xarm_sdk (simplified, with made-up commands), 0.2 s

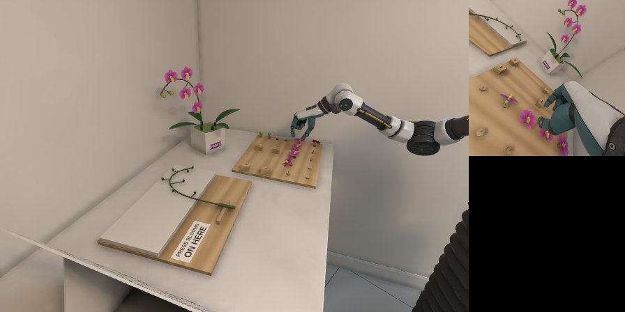R 580 -486 916, 16 -6 -99, 98 -10 16, 13, tips 15 27 125, 15 66 126, 7 43 74, -9 41 66, -22 39 60. Base. Camera 691 536 1333, 13 -88 -46, -99 -16 2
arm.set_servo_cartesian([580.1, -485.7, 916.5, 170.7, 2.7, 83.7])
arm.set_gripper_position(114)
arm.move_thumb(15.3, 27.1, 124.7)
arm.move_index(15.1, 66.4, 125.5)
arm.move_middle(6.7, 43.4, 74.4)
arm.move_ring(-9.5, 40.6, 66.0)
arm.move_little(-21.6, 38.8, 60.0)
base.move(0.0, 0.0, 0.0)

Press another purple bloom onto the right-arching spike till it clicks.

arm.set_servo_cartesian([578.6, -483.8, 885.3, 171.8, 0.3, 79.8])
arm.set_gripper_position(111)
arm.move_thumb(15.2, 27.9, 124.2)
arm.move_index(14.9, 66.2, 125.5)
arm.move_ring(-9.5, 39.8, 65.3)
arm.move_little(-21.2, 38.8, 59.3)
base.move(0.0, 0.1, 0.0)
